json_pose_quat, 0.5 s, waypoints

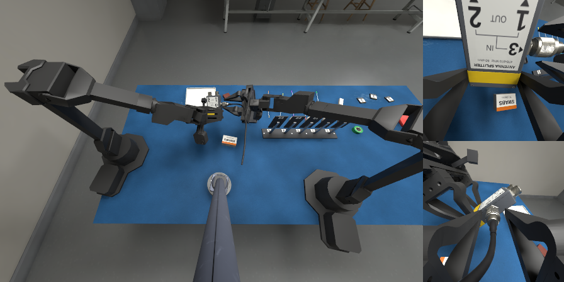R 305 33 181, 9 93 -34, 97 -1 24, 33. L 277 77 135, 61 -33 -72, -7 -93 36, 60. Camera -99 12 647, 43 9 -90, 20 -98 0
{"right": {"position": [0.305, 0.033, 0.181], "rotation": [0.326, -0.531, -0.625, -0.471], "gripper": 0.033}, "left": {"position": [0.277, 0.077, 0.135], "rotation": [0.184, 0.927, 0.025, 0.326], "gripper": 0.060}}

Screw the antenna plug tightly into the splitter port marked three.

{"right": {"rotation": [0.079, -0.189, -0.798, -0.567]}, "left": {"position": [0.277, 0.077, 0.136], "rotation": [0.184, 0.926, 0.027, 0.327], "gripper": 0.055}}
